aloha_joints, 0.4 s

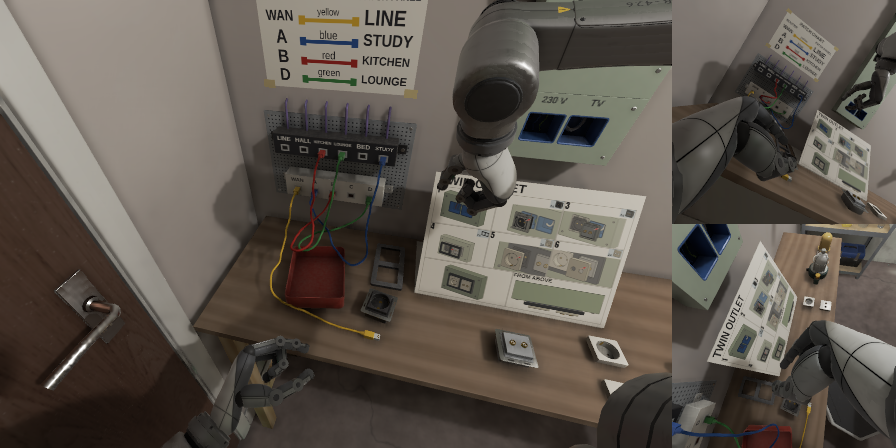R joints 113 90 -99 124 -88 92 13, 484 -345 1132, 62 10 -78, -50 -71 -49, 11, tips 15 31 134, 16 70 135, 7 47 80, -11 44 71. L joints -9 29 -52 132 -4 -11 82, 367 -39 929, 3 -98 -20, -94 4 -33, 12, tips 15 -31 134, 17 -70 135, 7 -47 80, -11 -44 71. Torso joints 716. Base. Head -17 41. Camera 134 -25 1424, 73 -22 -65, -29 -96 0
[-0.156, 0.505, -0.908, 2.297, -0.076, -0.186, 1.431, 0.11, 0.015, -0.031, 0.134, 0.017, -0.070, 0.135, 0.007, -0.047, 0.080, -0.011, -0.044, 0.071, 1.980, 1.565, -1.735, 2.172, -1.531, 1.614, 0.231, 0.11, 0.015, 0.031, 0.134, 0.016, 0.070, 0.135, 0.007, 0.047, 0.080, -0.011, 0.044, 0.071, 0.716, 0.000, 0.000, 0.000, -0.296, 0.707]

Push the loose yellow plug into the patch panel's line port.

[-0.020, 0.360, -1.040, 2.256, -0.128, -0.553, 1.401, 0.12, 0.015, -0.031, 0.134, 0.016, -0.070, 0.135, 0.007, -0.047, 0.079, -0.011, -0.044, 0.071, 1.980, 1.565, -1.735, 2.172, -1.531, 1.614, 0.230, 0.10, 0.015, 0.031, 0.134, 0.016, 0.070, 0.135, 0.007, 0.047, 0.080, -0.011, 0.043, 0.071, 0.716, 0.000, 0.000, 0.000, -0.297, 0.708]
